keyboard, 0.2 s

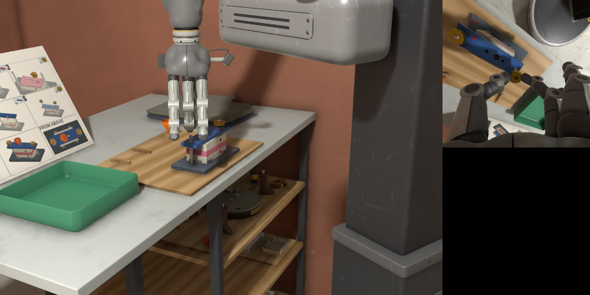R -80 340 1155, -1 100 -3, 4 -3 -100, 20, tips 0 -24 175, 30 99 175, 0 19 177, -30 106 172. Base. Camera 470, -1 33 94, 100 3 0

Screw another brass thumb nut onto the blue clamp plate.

> f2 x15
